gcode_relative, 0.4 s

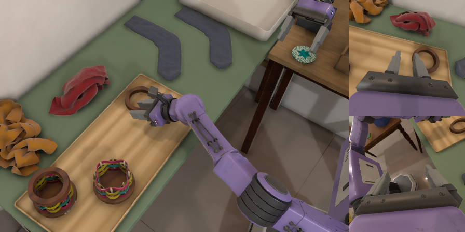R 384 -236 1091, 12 75 -65, 90 -36 -25, 94. L 763 47 884, 84 -5 -54, -7 -100 -1, 34. Camera 419 622 1796, 21 -54 -82, -91 -41 4

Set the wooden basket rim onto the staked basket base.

T2 G91 G1 X7.7 Y-15.1 Z-13.1 A-0.1 B0.1 C-2.2 S34.3
